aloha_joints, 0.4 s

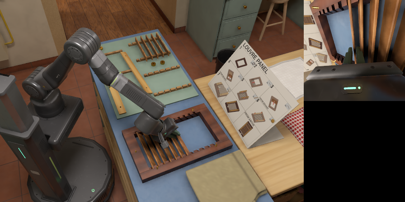R joints 98 50 70 46 40 13, 29 -664 913, 40 -50 -77, -47 60 -64, 11. Torso joints 451. Base. Camera -695 -747 2001, 62 17 -76, 27 -96 0
[1.706, 0.869, 1.219, 0.809, 0.699, 0.226, 0.10, 0.451, 0.000, 0.000, 0.000]

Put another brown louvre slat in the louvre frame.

[1.733, 0.742, 1.305, 0.765, 0.745, 0.255, 0.20, 0.451, 0.000, 0.000, 0.000]
